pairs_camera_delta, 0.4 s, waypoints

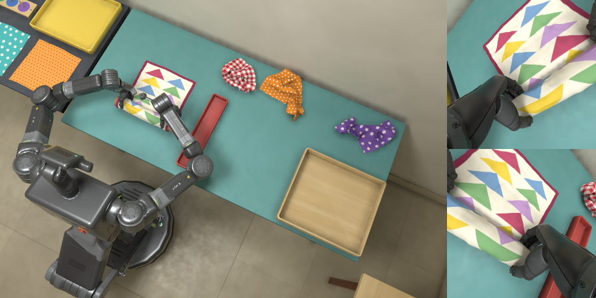R -267 -130 1695, -22 66 72, 37 -63 68, 48, tips 15 9 124, 20 72 125, 4 73 126, -12 72 122, -27 68 109. L -461 -220 1718, -22 65 72, -37 63 -68, 47, tips 15 -11 124, 21 -73 126, 4 -74 126, -13 -73 122, -28 -69 109. Base. Camera 1626, 1 -28 -96

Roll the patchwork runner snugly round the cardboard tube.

R: position x=+0 y=+2 z=-5 rotation rx=+1.2 ry=+0.8 rz=+0.3 grip=+3 thumb thumb_x=+0 thumb_y=+6 thumb_z=+0 index index_x=+1 index_y=+7 index_z=+0 middle middle_x=+0 middle_y=+6 middle_z=+0 ring ring_x=+0 ring_y=+8 ring_z=-1 little little_x=+0 little_y=+13 little_z=+0 | L: position x=-1 y=+2 z=-3 rotation rx=+1.0 ry=+1.1 rz=+0.2 grip=+3 thumb thumb_x=+0 thumb_y=-5 thumb_z=+0 index index_x=+0 index_y=-6 index_z=+0 middle middle_x=+0 middle_y=-5 middle_z=+0 ring ring_x=+0 ring_y=-6 ring_z=+0 little little_x=+0 little_y=-12 little_z=+0 | base forward=+0 left=+0 turn_left=+0.0
